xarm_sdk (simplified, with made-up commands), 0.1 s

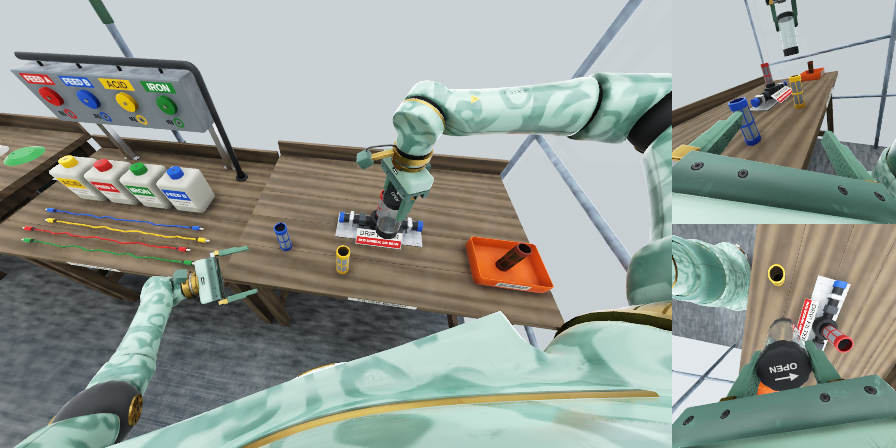R 403 -246 274, 1 1 -100, 100 4 1, 57. L 441 137 85, 5 -100 -7, -90 -2 -44, 110. Base. Camera 109 -21 658, 58 -17 -80, -28 -96 0
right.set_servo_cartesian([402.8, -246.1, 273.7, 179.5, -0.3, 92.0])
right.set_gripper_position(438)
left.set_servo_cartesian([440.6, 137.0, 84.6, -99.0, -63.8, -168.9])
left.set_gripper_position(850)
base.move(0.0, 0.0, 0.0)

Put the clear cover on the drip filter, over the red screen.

right.set_servo_cartesian([443.5, -265.1, 302.3, 179.8, 0.1, 108.0])
right.set_gripper_position(362)
left.set_servo_cartesian([440.8, 136.8, 84.4, -99.1, -63.8, -168.8])
base.move(0.0, -0.1, 0.0)
